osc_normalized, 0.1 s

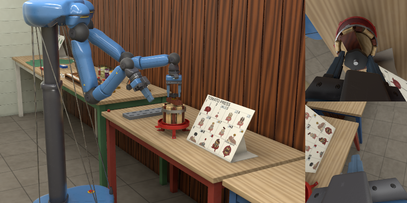R 461 -514 1093, 53 -41 -75, -61 -79 0, 0. L 631 -77 1007, 0 -1 -100, 99 -13 0, 57. Base. Camera 317 -2834 1673, 6 97 -25, 100 -7 0

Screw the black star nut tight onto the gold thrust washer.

[0.000, 0.000, 0.000, 0.000, 0.000, 0.000, 1.00, 0.000, 0.000, 0.000, -0.001, -0.007, -0.321, 0.00, 0.000, 0.000, 0.000]
